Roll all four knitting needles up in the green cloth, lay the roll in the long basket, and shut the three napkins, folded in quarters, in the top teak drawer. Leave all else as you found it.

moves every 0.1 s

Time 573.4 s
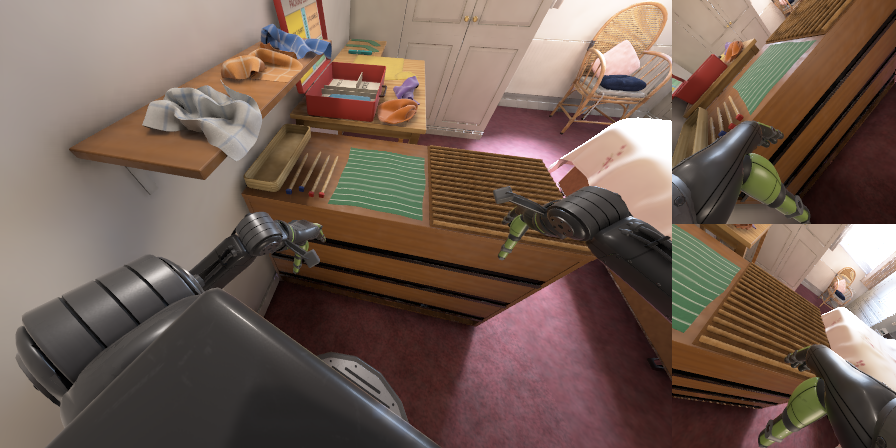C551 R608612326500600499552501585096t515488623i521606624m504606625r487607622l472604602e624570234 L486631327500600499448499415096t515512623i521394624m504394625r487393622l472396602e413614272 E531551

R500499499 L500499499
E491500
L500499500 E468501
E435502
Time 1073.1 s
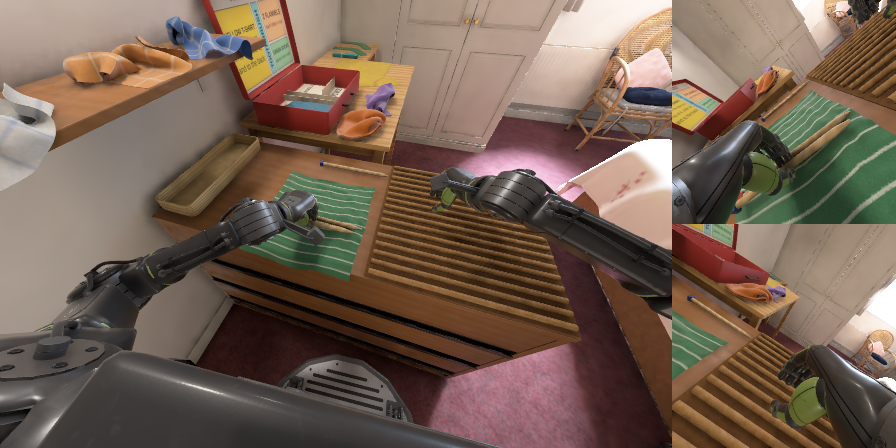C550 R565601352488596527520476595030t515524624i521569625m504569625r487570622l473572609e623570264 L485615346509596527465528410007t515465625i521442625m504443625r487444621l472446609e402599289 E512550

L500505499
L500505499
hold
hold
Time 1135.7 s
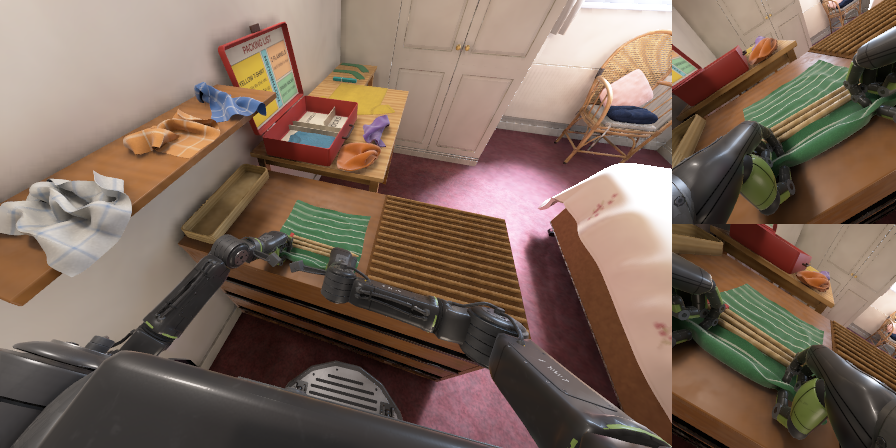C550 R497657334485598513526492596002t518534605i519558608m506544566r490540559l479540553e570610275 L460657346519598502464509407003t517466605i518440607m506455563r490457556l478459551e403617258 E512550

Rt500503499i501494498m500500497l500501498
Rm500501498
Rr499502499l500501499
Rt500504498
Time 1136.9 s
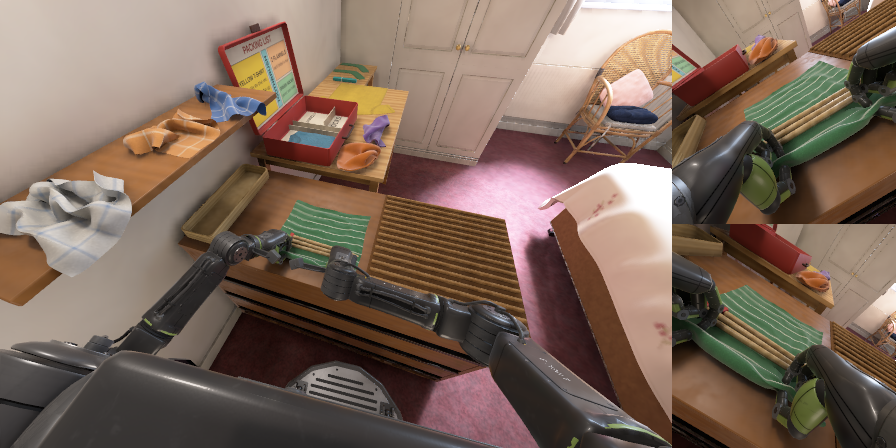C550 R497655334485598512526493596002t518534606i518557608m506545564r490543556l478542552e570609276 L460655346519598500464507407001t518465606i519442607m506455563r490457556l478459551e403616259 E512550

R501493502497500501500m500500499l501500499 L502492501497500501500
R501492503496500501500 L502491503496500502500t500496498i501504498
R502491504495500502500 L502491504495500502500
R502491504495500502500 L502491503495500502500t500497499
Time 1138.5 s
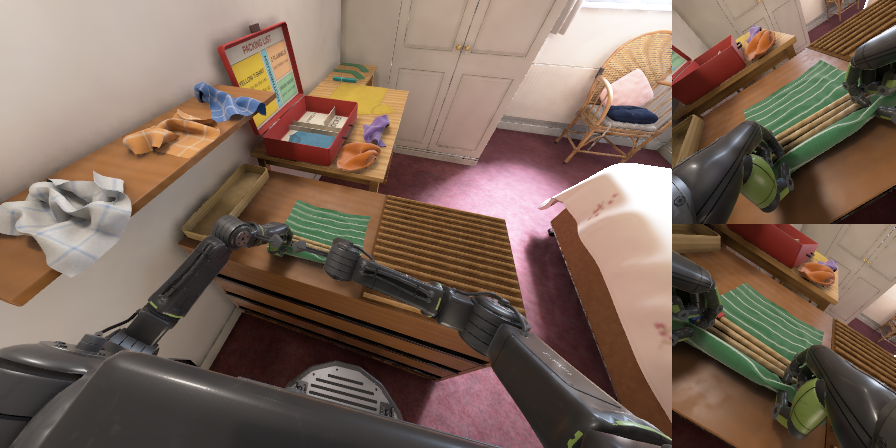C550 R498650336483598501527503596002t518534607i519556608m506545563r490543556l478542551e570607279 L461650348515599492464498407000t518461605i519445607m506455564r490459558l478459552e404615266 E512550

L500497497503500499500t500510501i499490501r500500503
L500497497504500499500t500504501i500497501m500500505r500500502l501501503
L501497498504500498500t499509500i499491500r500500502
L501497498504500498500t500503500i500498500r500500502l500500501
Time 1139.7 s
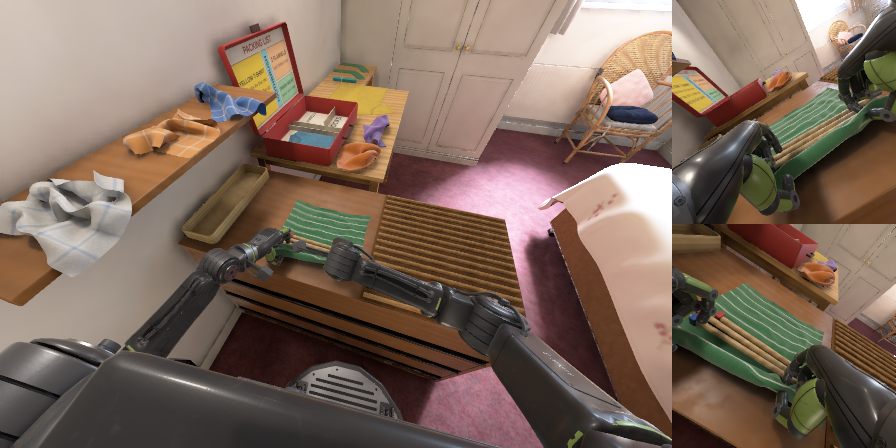C550 R498650336483598501527503596002t518534607i519556608m506545563r490543556l478542551e570607279 L461648346529592527466536413021t517478607i517428608m506456574r490460566l478461560e401616247 E512550

L500499498506500498500
hold
L501499499500500500500
hold
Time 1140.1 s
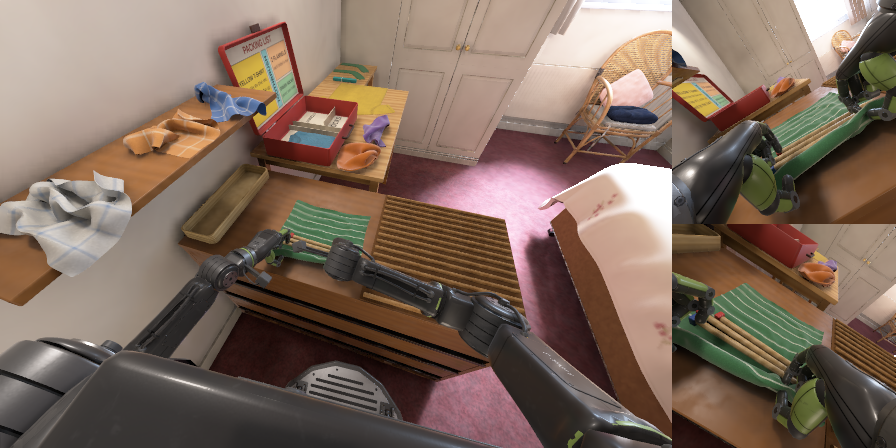C550 R498650336483598501527503596002t518534607i519556608m506545563r490543556l478542551e570607279 L461648346530590531467541415021t517478607i517427608m506456574r490460566l478461560e401616245 E512550

Li500501500
L501500500498500501500
L502501500495500502500t500499500i500501500
L503502501492500503500
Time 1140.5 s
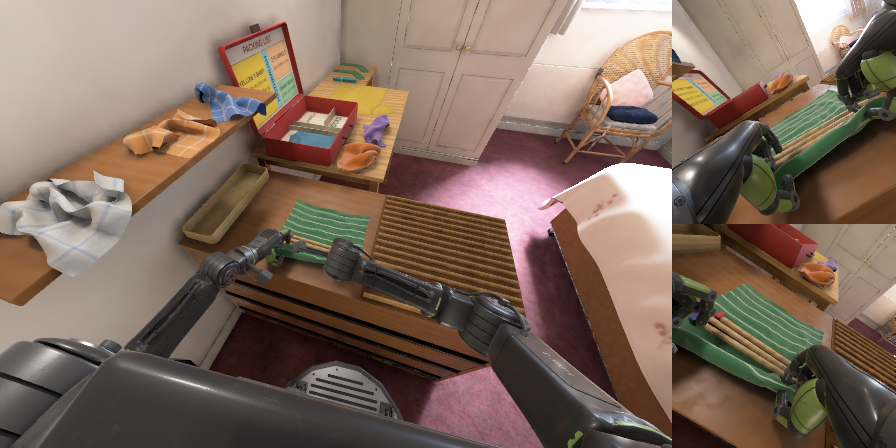C550 R498650336483598501527503596002t518534607i519556608m506545563r490543556l478542551e570607279 L461648346529592526466536413020t517478607i517428608m506456574r490460566l478461560e401616246 E512550

L503502501490500504500i500501500
L503503501490500504500t500498499i500502499
L503504501492500503500t500499500i500501500
L502505500493500503500t500499500i500502500
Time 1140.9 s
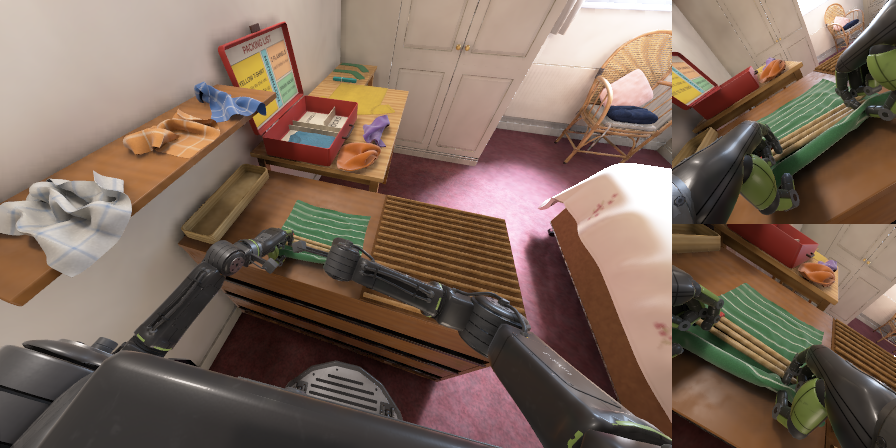C550 R498650336483598501527503596002t518534607i519556608m506545563r490543556l478542551e570607279 L462651346524596514465522409018t517477606i517430608m506456574r490460566l478461560e403617253 E512550

L502506499494500502500i500501500
L502508499496500502500
L502509499496500502500
L501508499497500501500
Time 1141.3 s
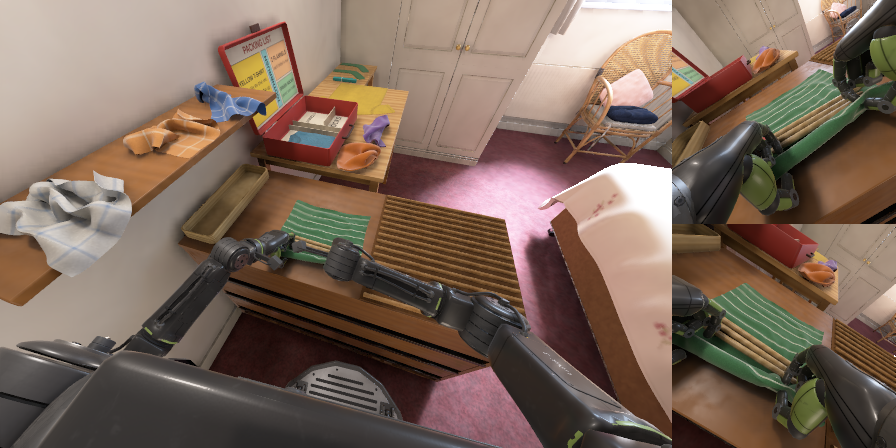C550 R498650336483598501527503596002t518534607i519556608m506545563r490543556l478542551e570607279 L462655346521598507464514408017t517476606i517431607m506456574r490460566l478461560e404617256 E512550

L501507499498500501500
L501504499
L501500499499500500500
hold
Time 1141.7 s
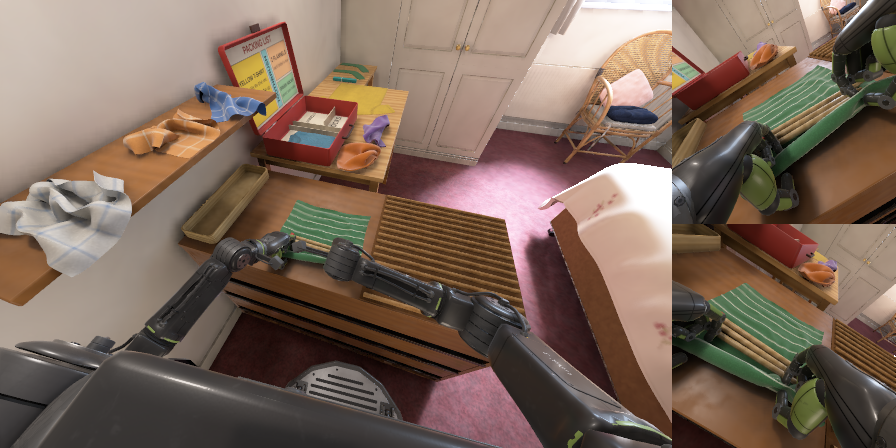C550 R498650336483598501527503596002t518534607i519556608m506545563r490543556l478542551e570607279 L462656345521598505464512408017t517476606i517431607m506456574r490460566l478461560e404618256 E512550

hold
Lt500498500i500502500
hold
Lt501496499i501504499m500500497r500500497l500500498
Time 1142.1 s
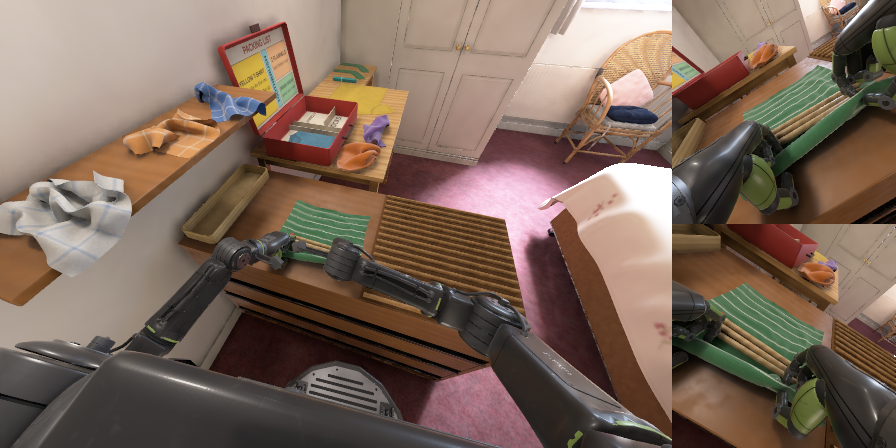C550 R498650336483598501527503596002t518534607i519556608m506545563r490543556l478542551e570607279 L462656345521598505464512408015t517474606i517432607m506456574r490460566l478461560e404617256 E512550

L501500500t501496499i501504499l501500497
Lm500500497r500500497
Lt500497500i500502500m500500497r500500497l501499497
Lt500497500i500502500m500500497r500500497
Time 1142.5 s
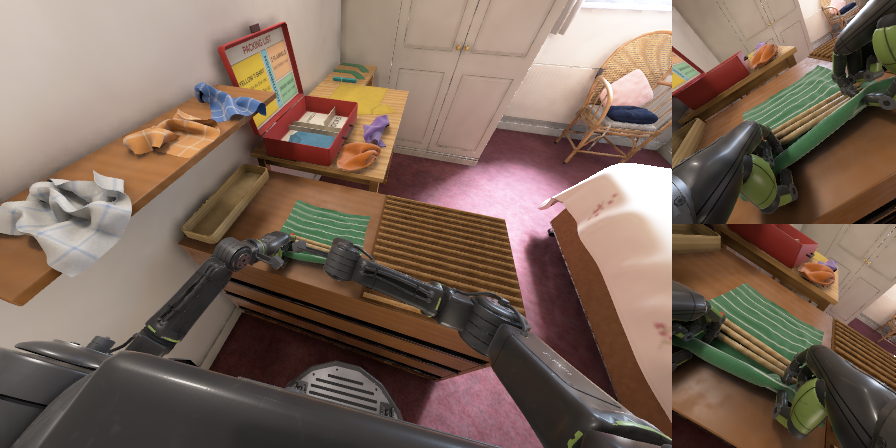C550 R498650336483598501527503596002t518534607i519556608m506545563r490543556l478542551e570607279 L462656346521598505464512408009t518470605i518436606m506456570r490460562l479460556e404618257 E512550

Li500503500m500500497r500500497l500500498
Lt500498500m500500497r500499497l500500498
Lt500498499i500503500m500500497l500500498
L500499500t500497499i500503500m500500497r500499498l500499498
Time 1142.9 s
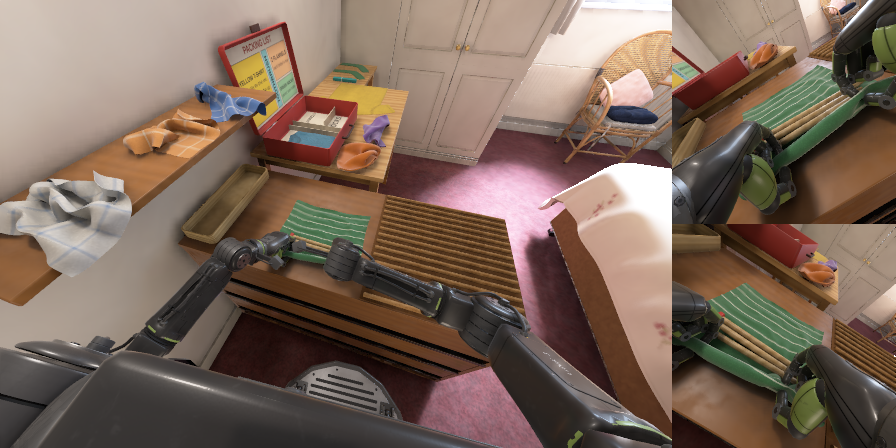C550 R498650336483598501527503596002t518534607i519556608m506545563r490543556l478542551e570607279 L462656346521598505464512408004t517467605i518440606m506456565r490459558l479460553e404618257 E512550

Li500502500m500499498
Lt500499500m500499500r500499499
Lt500498500i500502500r500499500l500500501
Lm500500501
Lt500497499i500503499
hold
Ll501500500
Lt500501501i500499501m500501503r500501502l501500501
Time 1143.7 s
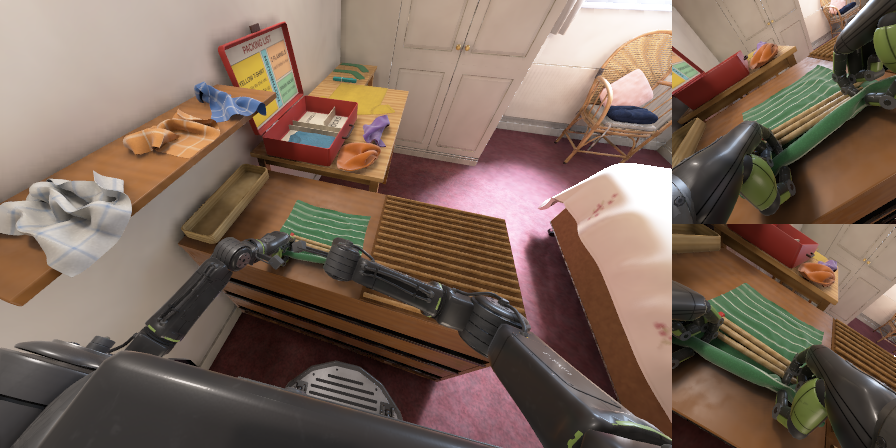C550 R498650336483598501527503596002t518534607i519556608m506545563r490543556l478542551e570607279 L462656346521598505464512408003t517466606i518440607m506456565r490458558l478459553e404618257 E512550

Lt500498500i500502500m500501509r500502508l501502506
Lt501496499i501504499m500500505r500501504l500501503
Li501504498m500499499r499499499l500500499
Lt501496498i501504498m500500497r500500497
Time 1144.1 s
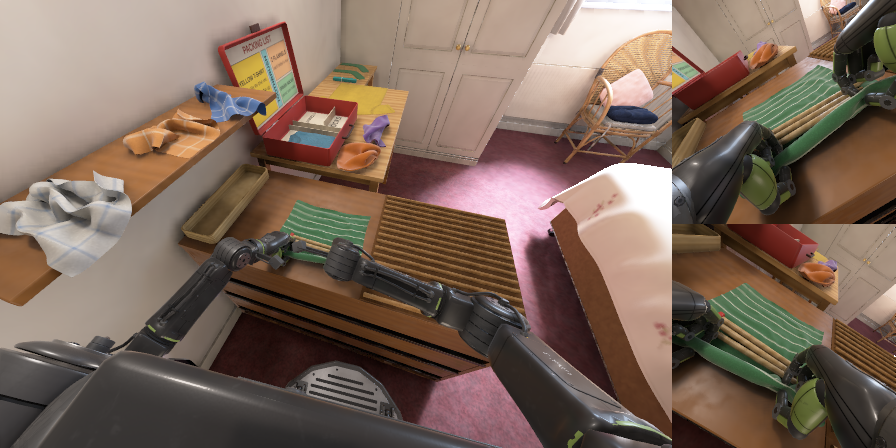C550 R498650336483598501527503596002t518534607i519556608m506545563r490543556l478542551e570607279 L462656346521598505464512408003t517466606i518440608m506456571r490459563l479461557e404618257 E512550

Lm500500497r500500497
Lm500500497r500499497l500499498
Lt500499500i500501500m500500506r500500506l500501505
Lt500496499i500503499m500500504r500501504l500501503
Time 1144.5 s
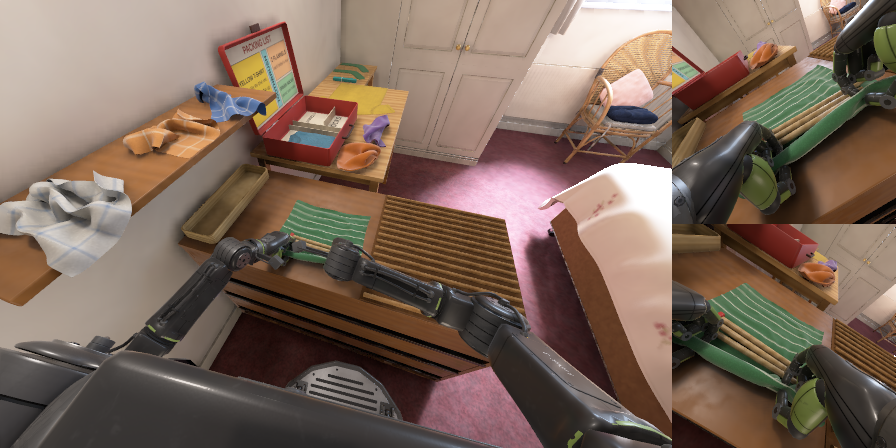C550 R498650336483598501527503596002t518534607i519556608m506545563r490543556l478542551e570607279 L462656346521598505464512408001t518465606i519442607m506456568r490459560l478460555e404618257 E512550

Li500504498m500500499r499500500l500499500
Lt500495498m500500497r500500497l501499497
Li501505498m500500497r500500497
Lm500500497r500499497l501499498
